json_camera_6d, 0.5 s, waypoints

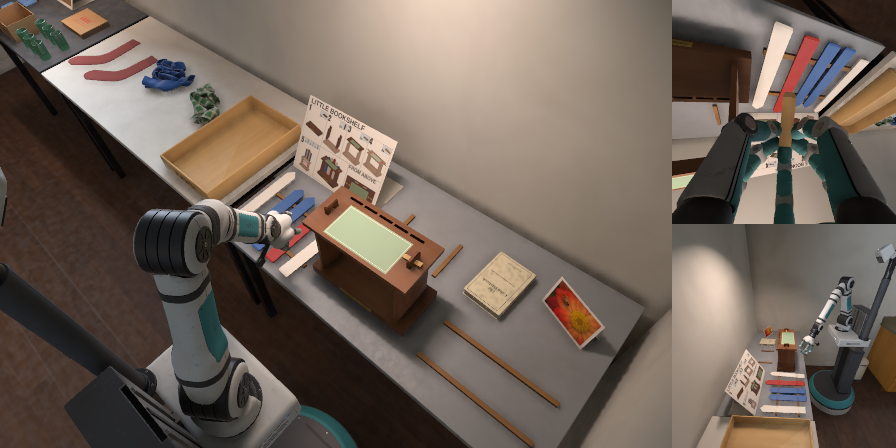R -149 19 1383, 16 3 99, -21 -98 6, 11, tips 0 -16 144, 17 0 144, 9 11 143, -6 9 142, -12 -3 143. Base. Camera 1365, -9 -60 -79
{"arm": {"position": [-0.149, 0.019, 1.383], "rotation": [-0.965, 0.216, 0.147, -0.209, -0.976, 0.059], "gripper": 0.011, "thumb": [0.000, -0.016, 0.144], "index": [0.017, 0.000, 0.144], "middle": [0.009, 0.011, 0.143], "ring": [-0.006, 0.009, 0.142], "little": [-0.012, -0.003, 0.143]}, "base": [0.000, 0.000, 0.000]}

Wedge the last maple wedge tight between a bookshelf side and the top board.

{"arm": {"position": [-0.147, -0.053, 1.385], "rotation": [-0.675, 0.733, -0.078, -0.727, -0.644, 0.240], "gripper": 0.000, "thumb": [0.001, -0.002, 0.136], "index": [-0.002, -0.010, 0.135], "middle": [0.001, 0.005, 0.139], "ring": [0.000, -0.001, 0.134], "little": [0.001, -0.001, 0.136]}, "base": [0.000, 0.000, 0.000]}
